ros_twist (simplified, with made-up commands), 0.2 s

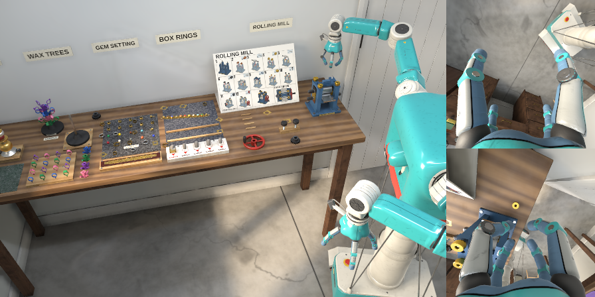R 321 -689 188, 0 1 -100, -99 13 0, 36, tips 0 -24 123, 24 0 123, 0 25 124, -24 0 123. L 347 431 227, 1 0 -100, 0 -100 0, 126, tips 0 73 123, 73 0 123, 0 -73 123, -73 0 123. Base. Camera 579 1159 1252, 13 -73 -67, -99 -13 -5

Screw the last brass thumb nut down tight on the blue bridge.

right_twist: {linear: {x: 0.021, y: -0.022, z: -0.193}, angular: {x: 0.00, y: 0.00, z: 1.78}}
right_gripper: {position: 0.036}
right_thumb: {thumb_x: 0.000, thumb_y: 0.000, thumb_z: 0.000}
right_index: {index_x: 0.000, index_y: 0.000, index_z: 0.000}
right_middle: {middle_x: 0.000, middle_y: 0.000, middle_z: 0.000}
right_ring: {ring_x: 0.000, ring_y: 0.000, ring_z: 0.000}
left_twist: {linear: {x: 0.000, y: 0.000, z: 0.000}, angular: {x: 0.00, y: 0.00, z: 0.00}}
left_gripper: {position: 0.126}
left_thumb: {thumb_x: 0.000, thumb_y: 0.000, thumb_z: 0.000}
left_index: {index_x: 0.000, index_y: 0.000, index_z: 0.000}
left_middle: {middle_x: 0.000, middle_y: 0.000, middle_z: 0.000}
left_ring: {ring_x: 0.000, ring_y: 0.000, ring_z: 0.000}
cmd_vel: {linear: {x: 0.000, y: 0.000}, angular: {z: 0.00}}
